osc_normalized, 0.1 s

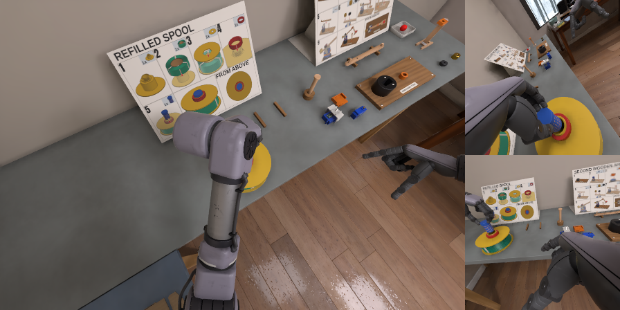R 598 -108 125, -35 56 -75, 90 41 -11, 71, tips 15 -12 123, 26 105 125, 5 43 74, -11 40 66, -27 38 60. L 604 254 144, 0 0 -100, -79 61 0, 31, tips 15 -24 124, 22 -69 125, 5 -71 125, -12 -43 56, -28 -40 50. Base. Camera 369 246 646, 39 7 -92, 16 -99 -1

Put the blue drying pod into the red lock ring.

[0.000, 0.000, 0.000, 0.000, 0.000, 0.000, -0.49, 0.000, 0.000, 0.000, 0.000, 0.000, 0.000, 0.000, 0.000, 0.000, 0.000, 0.000, 0.000, 0.000, 0.000, 0.000, 0.001, 0.000, -0.013, 0.000, 0.000, 0.000, 0.66, 0.000, 0.000, 0.000, 0.000, 0.000, 0.000, 0.000, 0.000, 0.000, 0.000, 0.000, 0.000, 0.000, 0.000, 0.000, 0.000, 0.000, 0.000]
